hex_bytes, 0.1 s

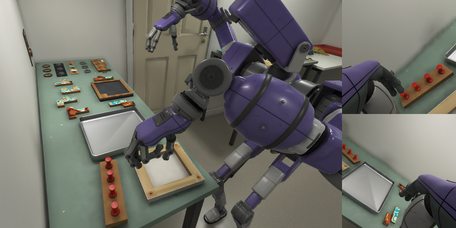R -10 204 823, 0 100 0, -85 0 -52, 96, tips 15 -12 123, 21 106 124, 4 106 125, -13 107 122. L -11 327 324, 1 100 0, 95 -1 32, 48, tips 15 -14 124, 24 -76 125, 6 -80 125, -10 -40 66. Base. Camera 481, 5 53 85, 100 -10 0

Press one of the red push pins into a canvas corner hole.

8008008008008008000008008008008008008008008008008008008007C17368BC80380989A8F07FF813801800817800800800800800800800800800800
